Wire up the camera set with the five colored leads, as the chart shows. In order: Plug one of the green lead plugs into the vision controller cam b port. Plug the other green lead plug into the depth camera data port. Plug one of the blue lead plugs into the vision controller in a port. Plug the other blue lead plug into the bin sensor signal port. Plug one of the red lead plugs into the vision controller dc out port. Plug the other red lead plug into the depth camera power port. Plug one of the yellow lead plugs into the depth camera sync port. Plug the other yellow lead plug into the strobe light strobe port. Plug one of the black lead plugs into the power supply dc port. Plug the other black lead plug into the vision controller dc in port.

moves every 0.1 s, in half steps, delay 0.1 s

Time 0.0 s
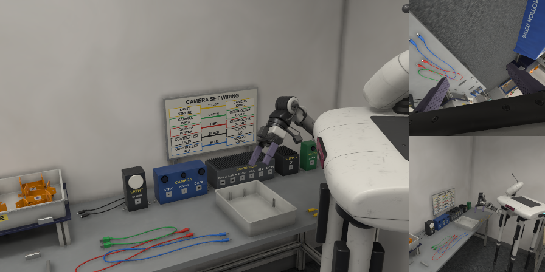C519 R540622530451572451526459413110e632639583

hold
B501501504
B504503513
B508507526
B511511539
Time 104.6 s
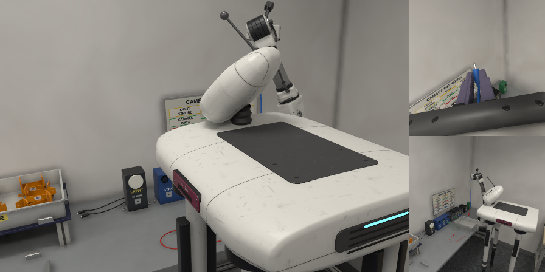C519 R556524600526518595596500473012e571598535

B500498500
B500495500
B500491500
B500487500
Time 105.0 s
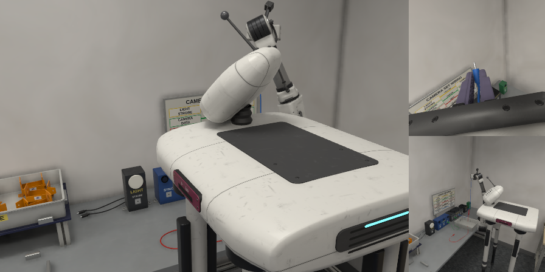C519 R556524600526517595596500473012e572598535

B500482500
B501479500
B501475500
B500472500
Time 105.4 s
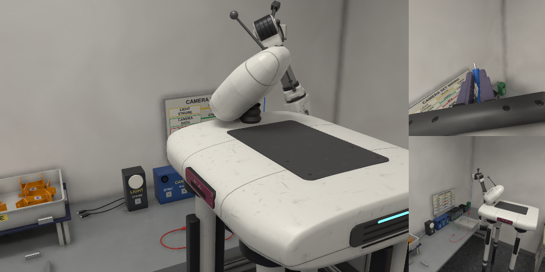C519 R563524603526517595596500473012e578598538

B500469500
B501466500
B501463500
B501461500
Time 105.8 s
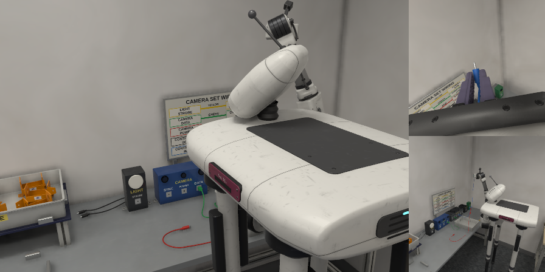C519 R573524608526517595596500473012e590598544

B500459500
B500458500
B501457500
B501456500
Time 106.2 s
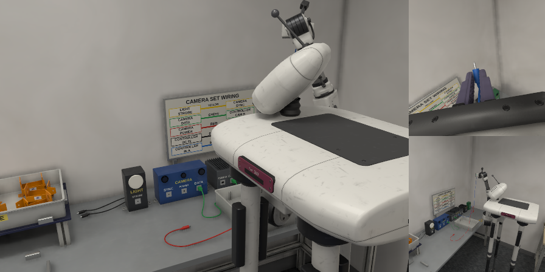C519 R591524616526518595596500473012e606598551

B501456500
B500456500
B500456500
B501456500
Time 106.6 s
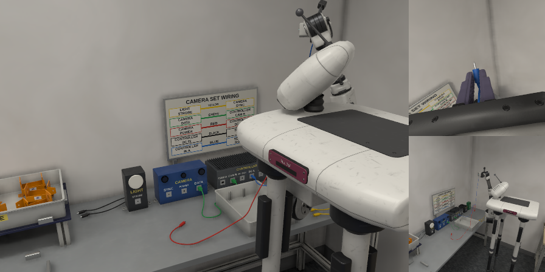C519 R608524624526518595596500473012e624598559

B501458500
B501460500
B500462500
B500464500
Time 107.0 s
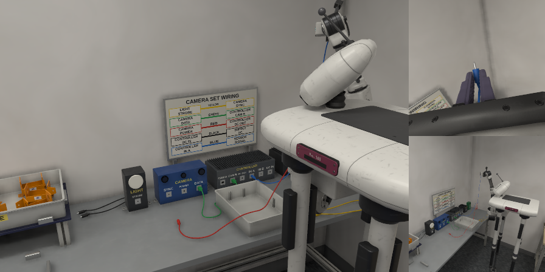C519 R625524632526518595596500473012e640598567

B501466499
B501469499
B500473500
B500476501
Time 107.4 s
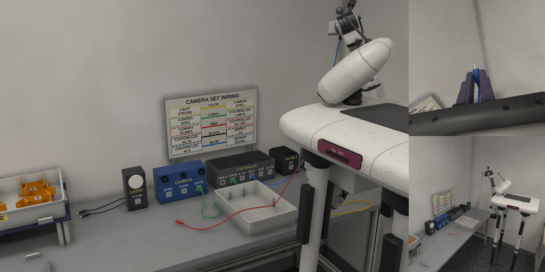C519 R639524638526518595596500473012e654598573

B500480500
B501484500
B501488500
B500491500
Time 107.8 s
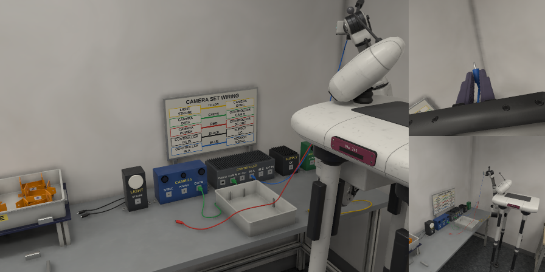C519 R647524642526518595596500473012e662598576

hold
hold
hold
hold
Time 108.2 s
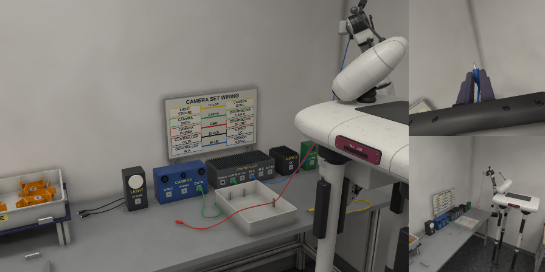C519 R649524643526518595596500473012e664598577

hold
hold
hold
hold
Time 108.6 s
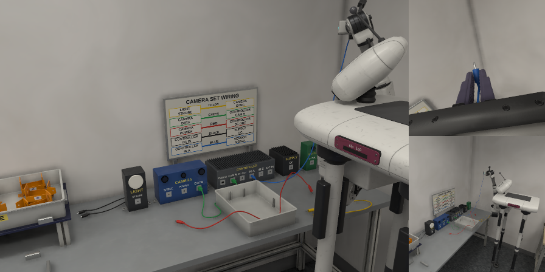C519 R649524643526517595596500473012e664598577

hold
hold
hold
hold
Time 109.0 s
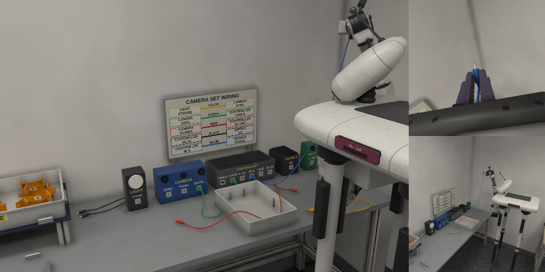C519 R649524643526517595596500473012e664598577

hold
hold
hold
hold
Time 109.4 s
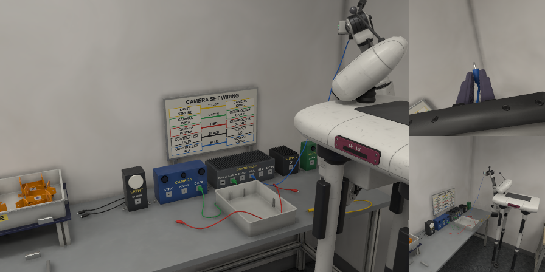C519 R649524643526518595596500473012e664598577

hold
hold
hold
hold
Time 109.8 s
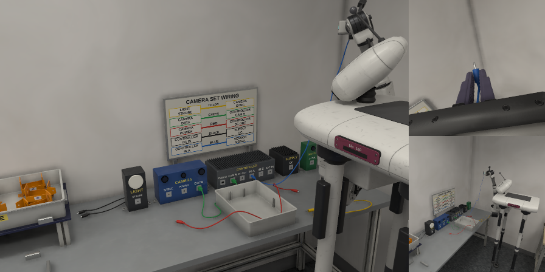C519 R649524643526518595596500473012e664598577

hold
hold
hold
hold
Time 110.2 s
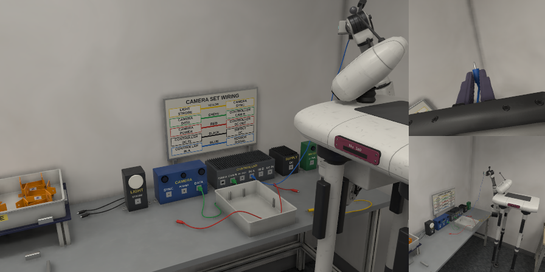C519 R649524643526518595596500473012e664598577

hold
hold
hold
hold
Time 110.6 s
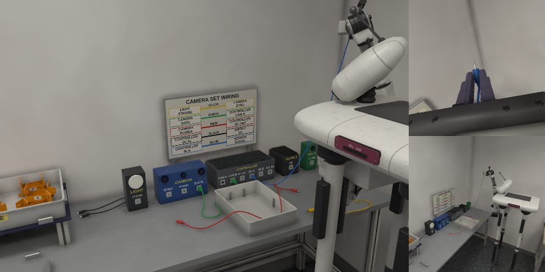C519 R649524643526518595596500473012e664598577

hold
hold
hold
hold
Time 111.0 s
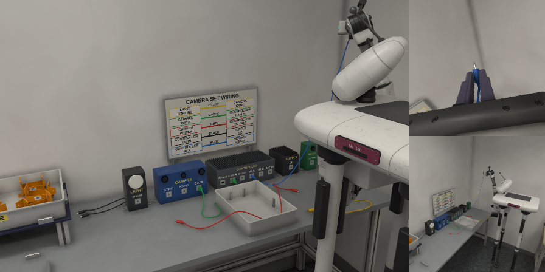C519 R649524643526518595596500473012e664598577

hold
hold
hold
hold
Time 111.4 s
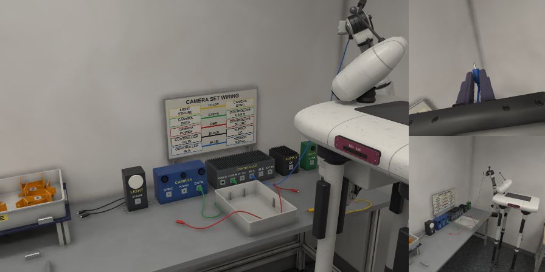C519 R649524643526517595596500473012e664598577

hold
R497524497496498502500
R493554494493498503500
R490582491490496502500e531546497
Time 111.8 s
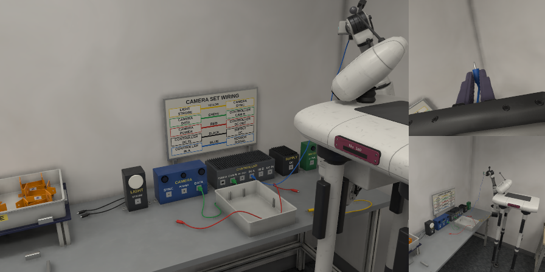C519 R649526642526518595596500474012e665600578

R486598489486494504500e552546468
R487608486485494505500e562542446
R488612488483494505500e559538436
R492616492482492504500e557538431
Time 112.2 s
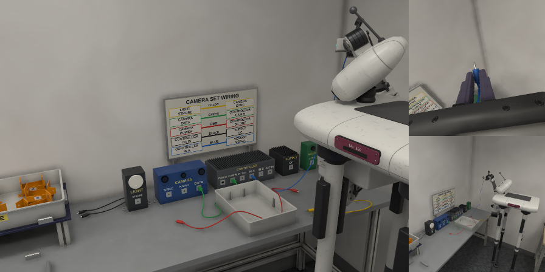C519 R646546640523527594597500476012e675610572

R497616499482492504500e552532424
R507614506483490505500e542540437
R516612512483490505500e531562467
R528608523482490504500e521574488
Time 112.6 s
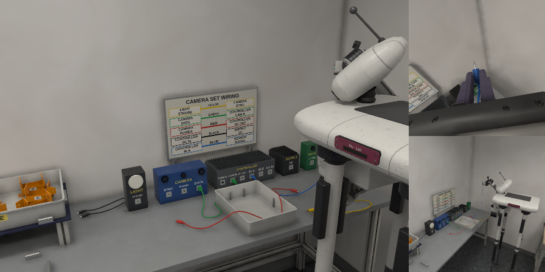C519 R645568639518537591598499480012e686618558

R536602532481490502500e515570494
R545596537481488502500e512570492
R548592540484488503500e505564498
R552590543484490503500e505558496
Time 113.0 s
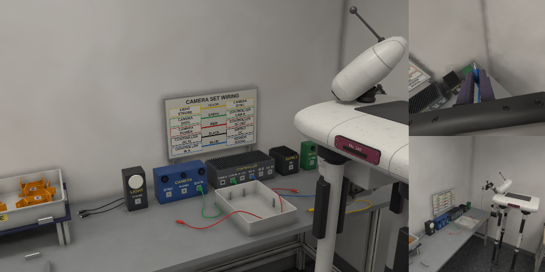C519 R653593646509551586599500490012e689633556

R552590543485490500500e502552495
R552590543485490500500
R549590542485488500500
R544592544484488498500
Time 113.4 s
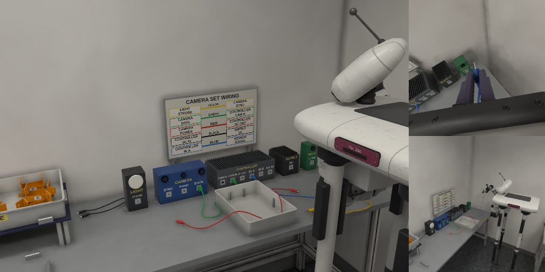C519 R664612655502560580600500498012e690645556

R536592547484488498500e491532510
R525594552484488498500e485532524
R515594554485488500500
R504596557487486499500
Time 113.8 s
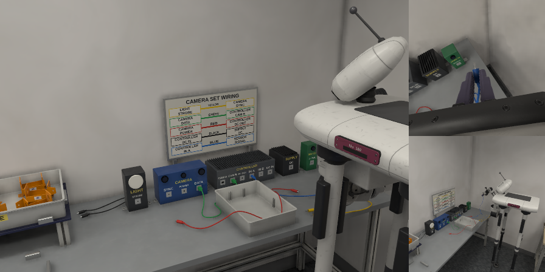C519 R672632666495570572600500508012e687653559

R494594560488486497500
R483590560488486497500
R474588560488486497500e474510540
R470588559488486497500e471506543
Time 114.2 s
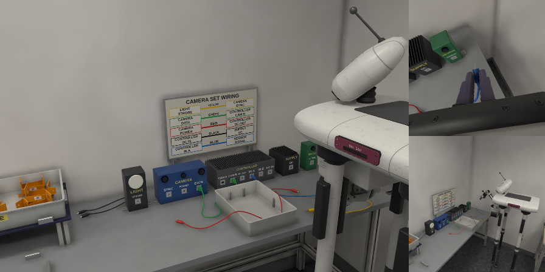C519 R671652679488577563598500518012e682659567

R467586558488486497500e466506548
R457584556487486495500e462504552
R447580554485486496500e457498556
R439570549485486496500
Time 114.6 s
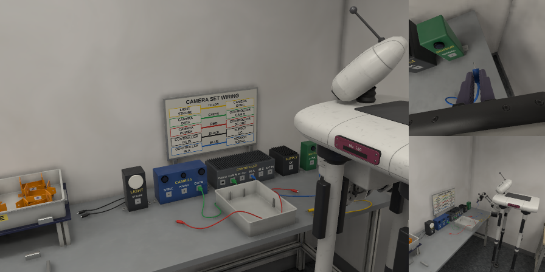C519 R663671692484583554596500529012e675660578

R436562544486486493500
R447548532489490494500
R461534522492494497500
R481516511
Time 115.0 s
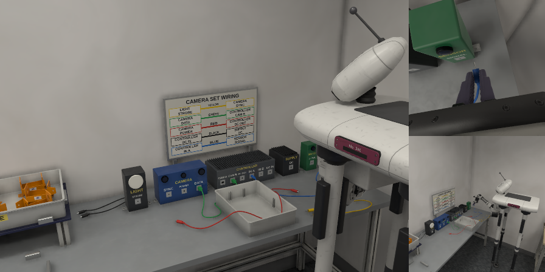C519 R651685701482589543592500538012e664659589

hold
R500500500500500500500
hold
R497502499
R490516498499500498500
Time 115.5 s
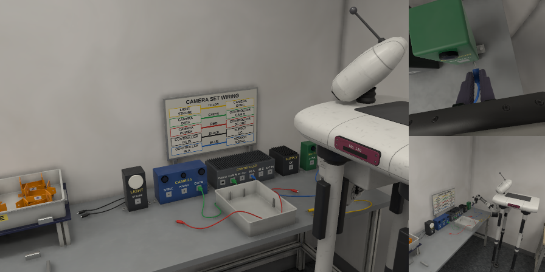C519 R648687702482589541592500539012e662659591

R481530496
R472540495497498499500
R471540493
R476528500
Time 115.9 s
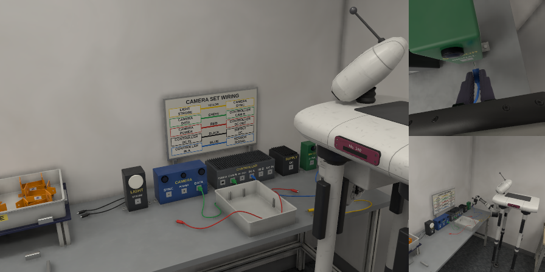C519 R644693701483590540592500540012e661663590

R485514506
R494506505
R499502503
hold
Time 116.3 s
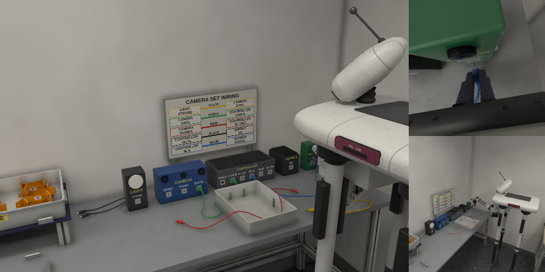C519 R641697702483590540592500540012e660665591

hold
R498500501
R497500503
R495500509e496488506
R494498511
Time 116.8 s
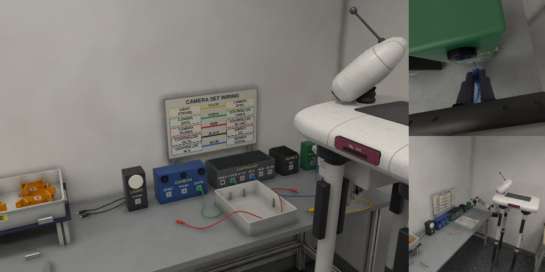C519 R641697702483590540592500540012e659665591

R495500513
R493500514
R494500516
R492500517
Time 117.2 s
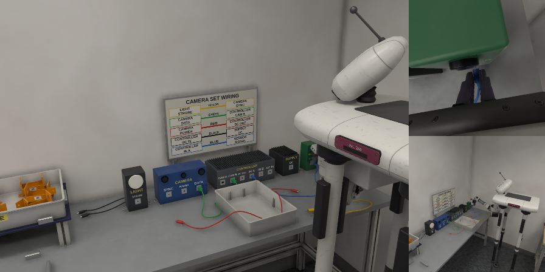C519 R640697704483590539592500540012e658662593

R491502519
R490502522
hold
hold
